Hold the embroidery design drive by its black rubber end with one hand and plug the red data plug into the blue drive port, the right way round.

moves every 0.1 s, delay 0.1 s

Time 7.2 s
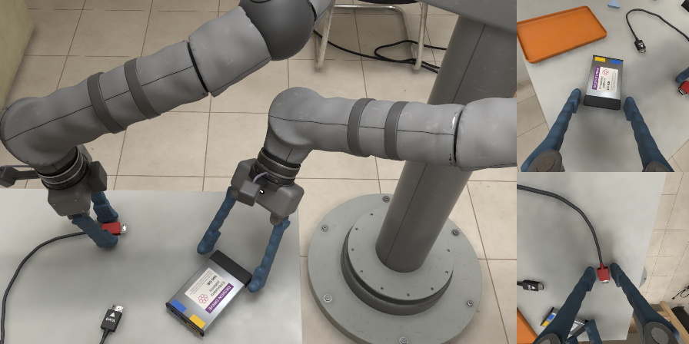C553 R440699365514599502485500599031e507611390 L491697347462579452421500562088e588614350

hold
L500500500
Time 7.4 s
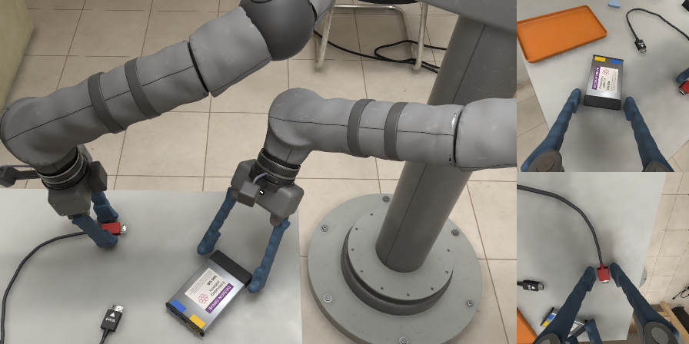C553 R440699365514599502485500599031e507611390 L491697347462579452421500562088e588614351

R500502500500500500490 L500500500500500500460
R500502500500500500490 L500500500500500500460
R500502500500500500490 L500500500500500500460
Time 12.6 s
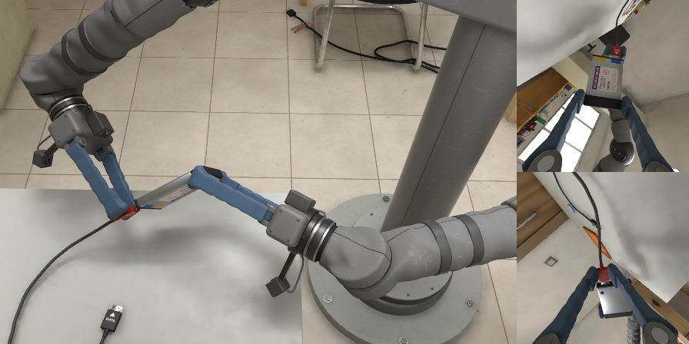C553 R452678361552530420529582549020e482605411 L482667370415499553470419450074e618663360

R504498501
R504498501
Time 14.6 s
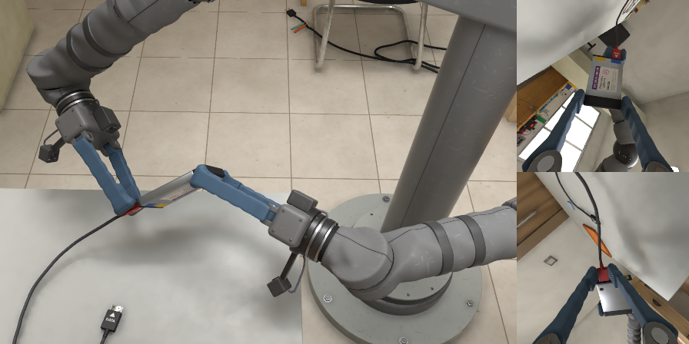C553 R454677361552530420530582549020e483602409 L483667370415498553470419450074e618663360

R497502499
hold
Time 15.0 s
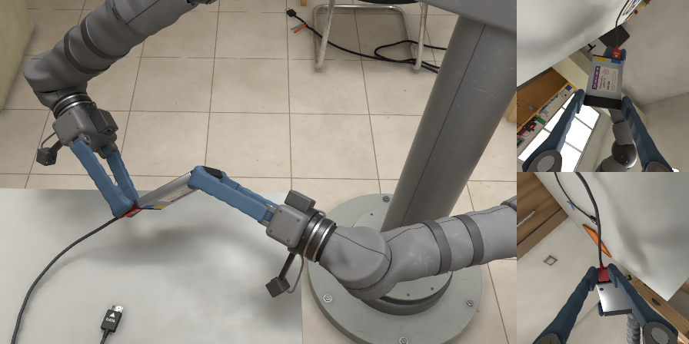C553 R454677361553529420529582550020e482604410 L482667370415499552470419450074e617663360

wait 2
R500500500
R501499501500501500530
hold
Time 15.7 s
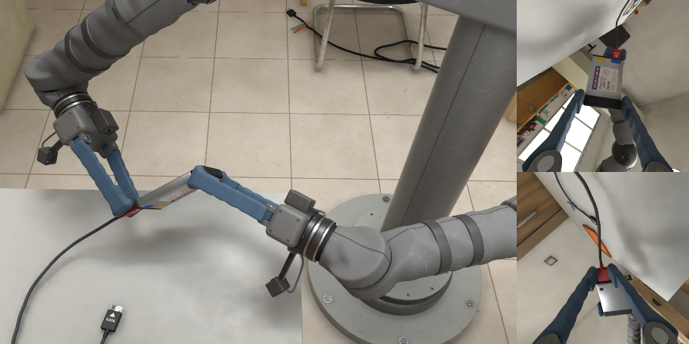C553 R454677361552529420530582549020e483603409 L482667370415499553470419450074e618663360

hold
hold
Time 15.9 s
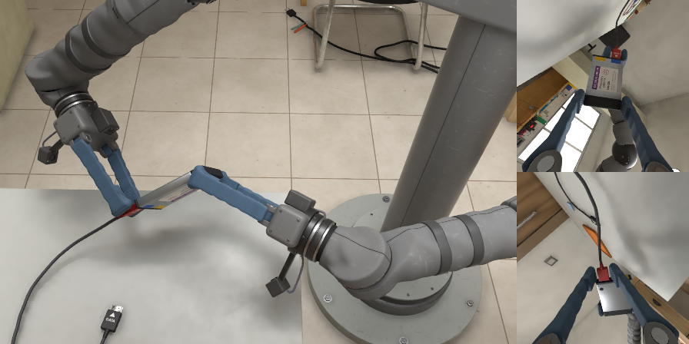C553 R454677361552529420530582549050e483603409 L482667370415499553470419450074e618663360

R499499501
R494495509
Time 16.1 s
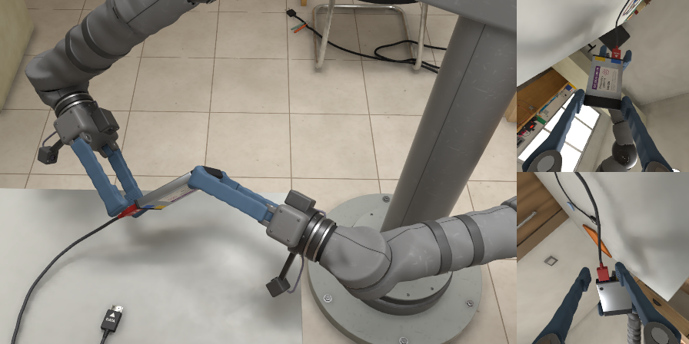C553 R454677361552529420530582549050e483603409 L482667370415499553470419450074e618663360

R489490520
R484482533 L500500500497501500500
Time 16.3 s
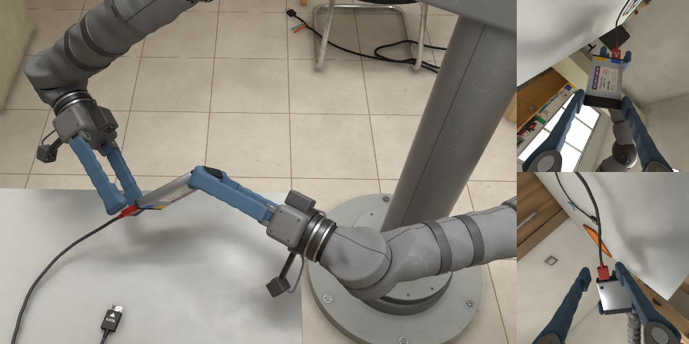C553 R452676363552529420530582549050e481602411 L482667370415499553470419450074e618663360

R482476541 L500500500492502500500
R485474540 L499502499483504499500
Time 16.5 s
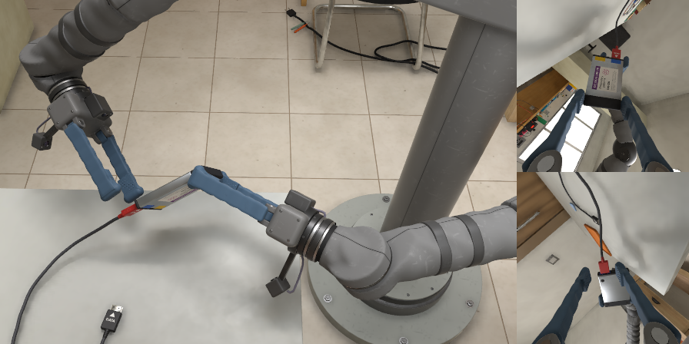C553 R449672370552530420530582549050e479599414 L482667370415501553469417453074e617663359

R489476534500499500500 L498504499474506499500
R493481526 L497506499468508498500
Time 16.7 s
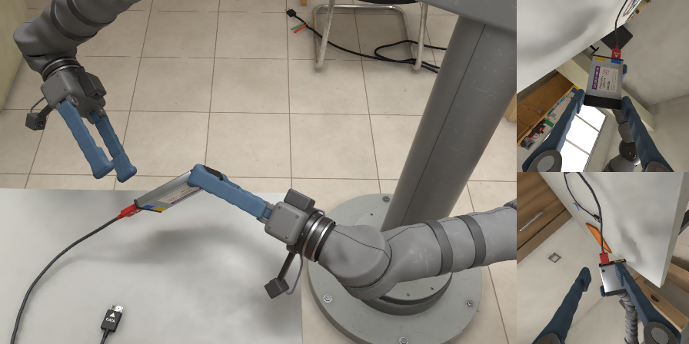C553 R447668376552530420530582549050e476595417 L482668369417508555468413464074e617660356

R495485519 L496507498465509498500
R497490512 L496508497464509498500
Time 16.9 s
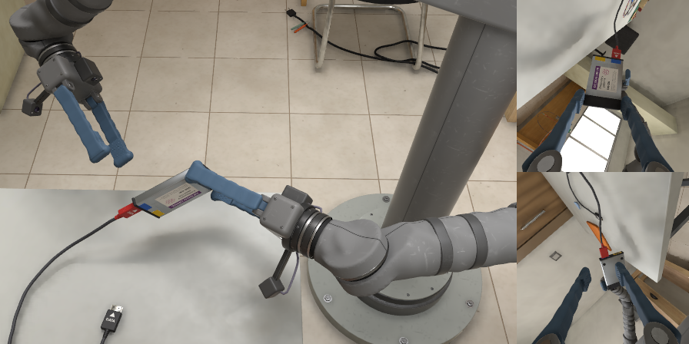C553 R446666379552530420529582549050e475593419 L481669369420520556465408483074e615655351

R499493507 L495509496464509498500
L495509495464509498500
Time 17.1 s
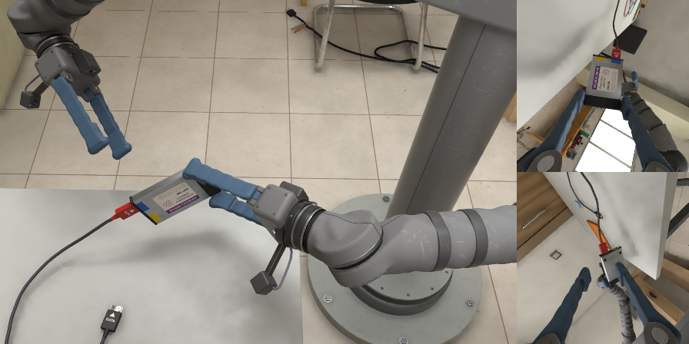C553 R446664381552530420529582550050e475591420 L481671369423532555464407504074e613649348

L494509495464509498500
R500500501 L494510495464509498500
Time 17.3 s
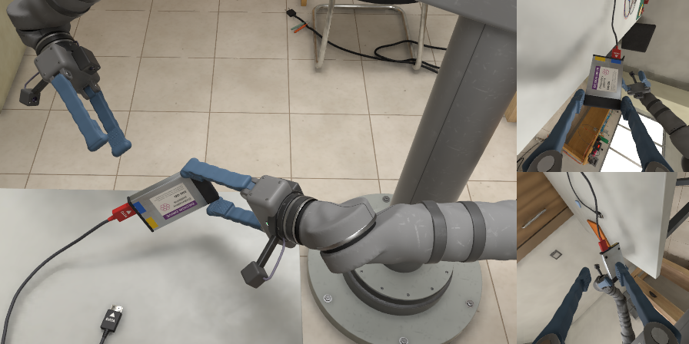C553 R446664381552530420529582550050e475591420 L480672368426544551463410524074e611643345

L494511495464509498500
L494511494464509498500
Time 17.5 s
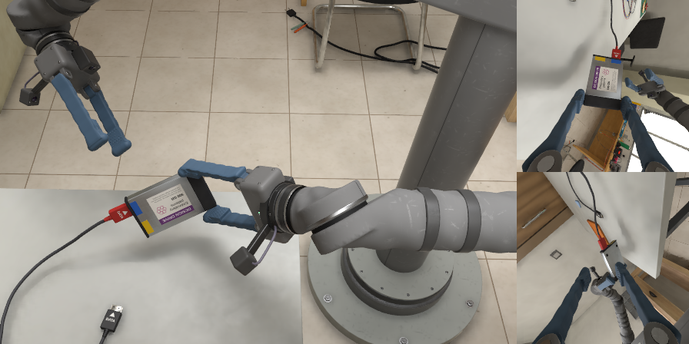C553 R446664381552530420529582550050e475591420 L479674368429555545464418544074e608638343

L494511494464509497500
L494511494464509498500
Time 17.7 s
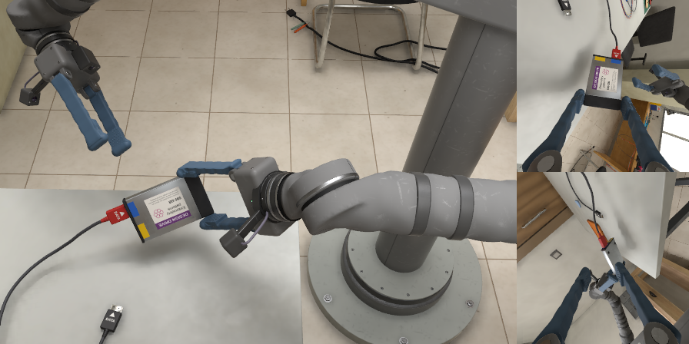C553 R446664381552530420529582550050e475591420 L478676367432564536465429561074e605632342

L493512494464509498500
L493514493465509498500
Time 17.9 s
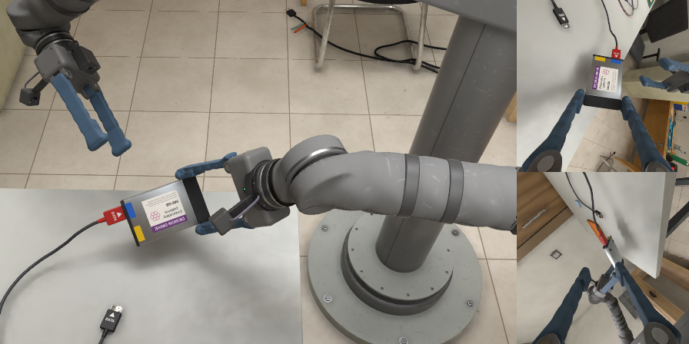C553 R446664381552530420529582550050e475591420 L477678366435572525468444576074e602627342

L493514494465508498500
L493516493466508498500
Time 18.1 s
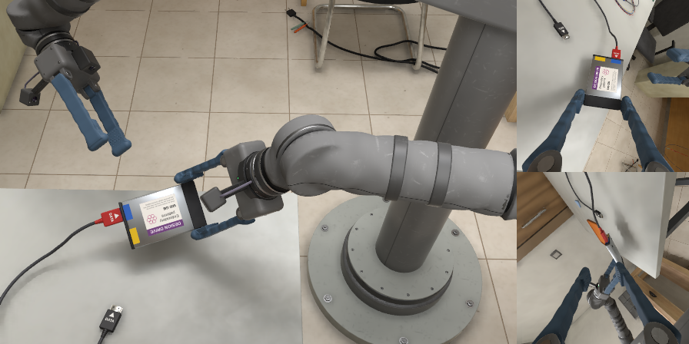C553 R446664381552530420529582550050e475591420 L476681365437576514471460587074e599623343

L493517494467508498500
L493520494471507498500
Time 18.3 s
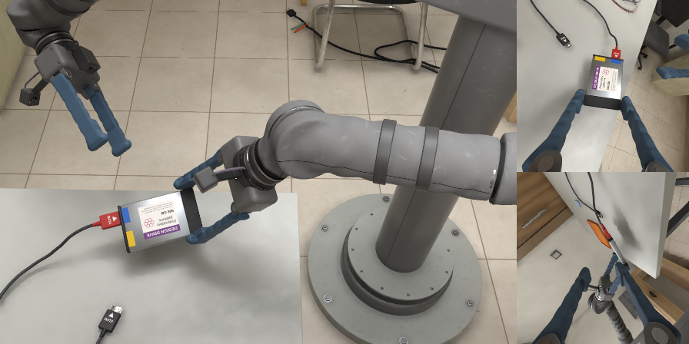C553 R446664381552530420529582550050e475591420 L474684364438579502475478594074e595619345

L493523495476506499500
L495526496484504499500
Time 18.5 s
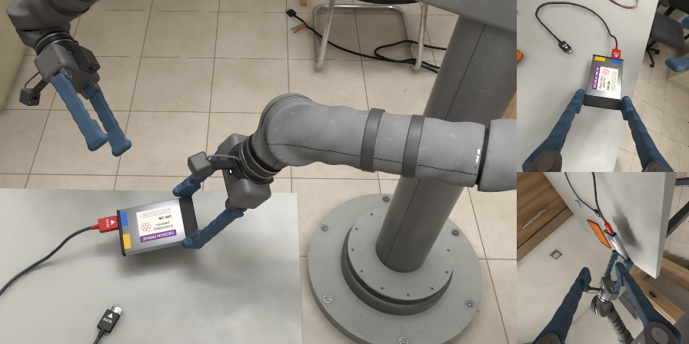C553 R446664381552530420529582550050e475591420 L473687363439579493478492597074e592618347

L496527498491502500500
L498522499
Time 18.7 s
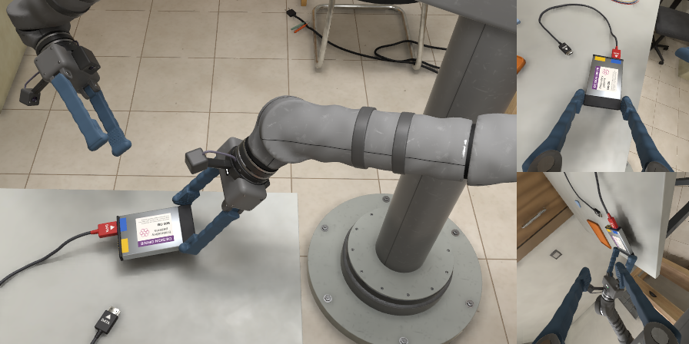C553 R446664381552530420529582550050e475591420 L472692362440579488480499598074e590620350

L499515499
L500509500
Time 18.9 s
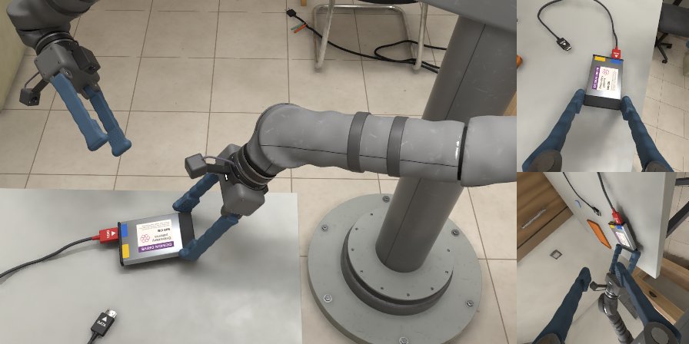C553 R446664381552530420529582550050e475591420 L472695362440579488480500598074e590622351

L500506500
hold
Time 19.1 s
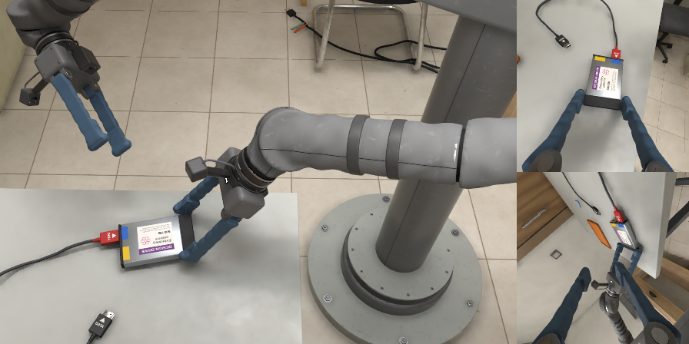C553 R446664381552530420529582550050e475591420 L472696362440579488480500598074e590622351

hold
L500500500
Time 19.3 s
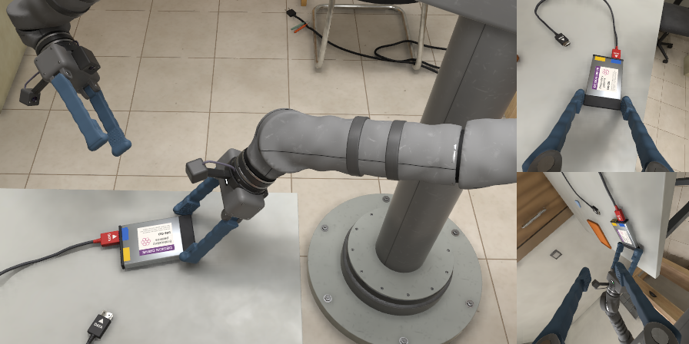C553 R446664381552530420529582550050e475591420 L472697362440579487480500598074e590623352

hold
hold
L500500500500500500531
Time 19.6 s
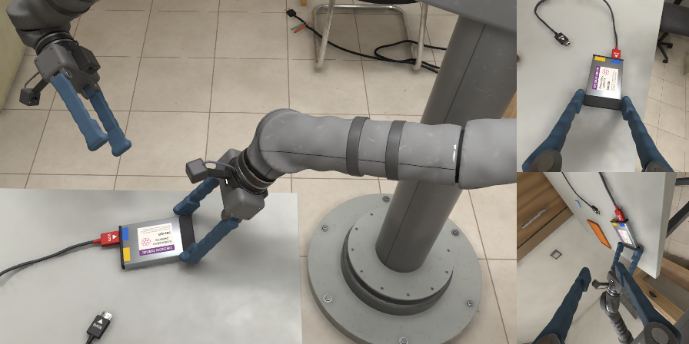C553 R446664381552530420529582550050e475591420 L472697362440579487480500598074e590623352

hold
hold
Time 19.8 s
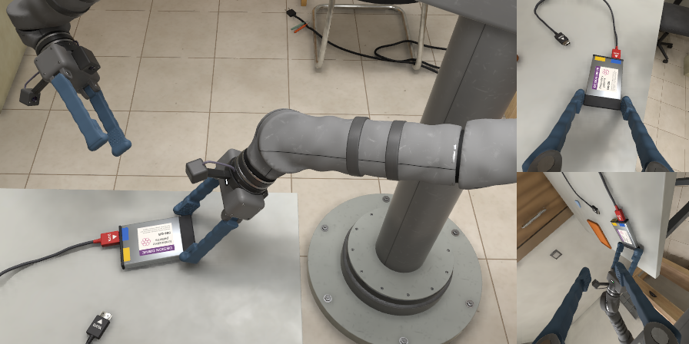C553 R446664381552530420529582550050e475591420 L472697362440579488480500598074e590623352

hold
hold
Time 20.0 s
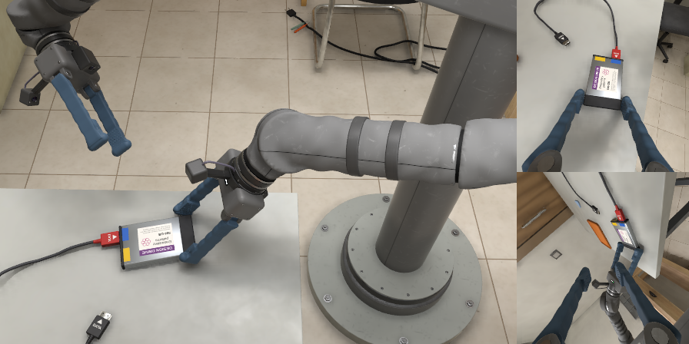C553 R446664381552530420529582550050e475591420 L472697362440579488480500598095e590623352

hold
L500500500
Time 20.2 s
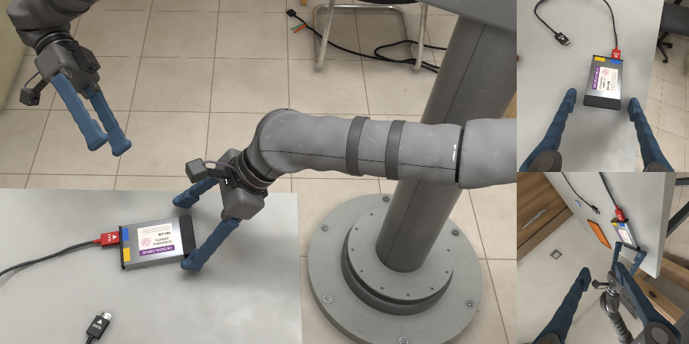C553 R446664381552530420529582550050e475591420 L472697362440579487480500598105e590623352

L501494500
L501486500
L504471501
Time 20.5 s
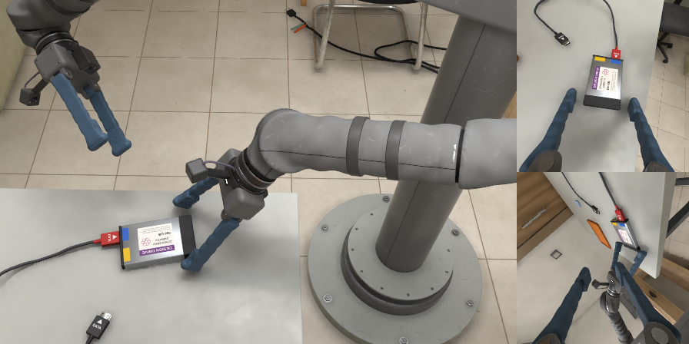C553 R446664381552530420529582550050e475591420 L472696362440579488480500598105e590622351

L508457501
L512448502
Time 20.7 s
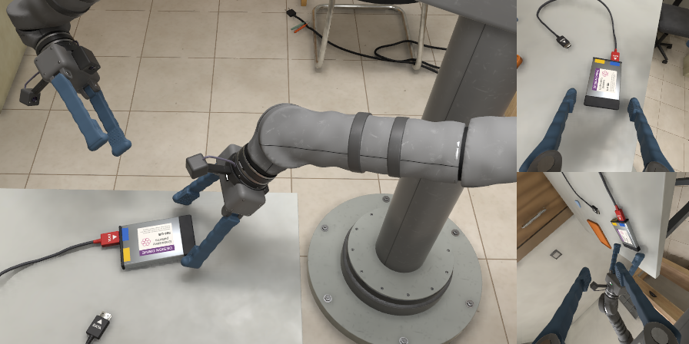C553 R446664381552530420529582550050e474591420 L473691362439579487480500598105e591618348

L515446503
L516450503
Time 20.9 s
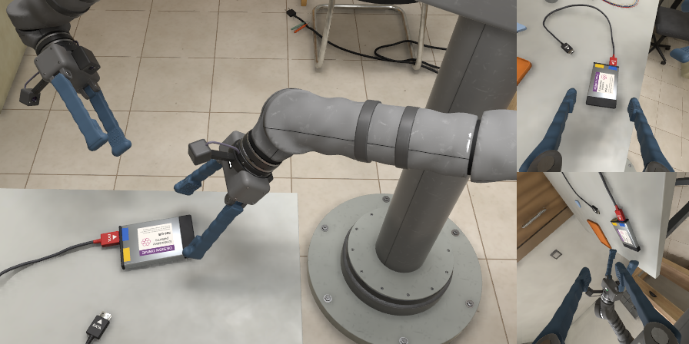C553 R446664381552529420529582549050e474591420 L475682363439578487480500598105e593612345

L515456504
L511469502
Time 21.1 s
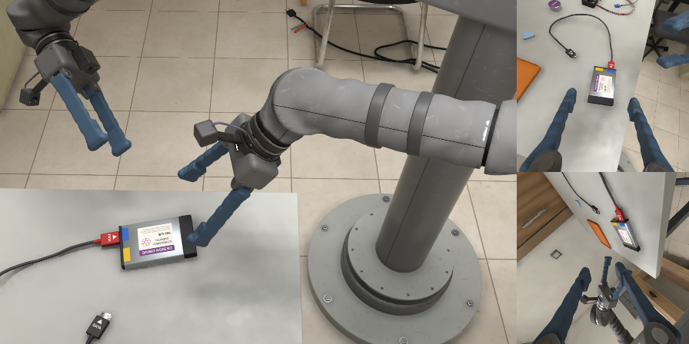C553 R446664381552529420529582549050e474591420 L478674363439578487480500598105e595607342

L506483502
hold
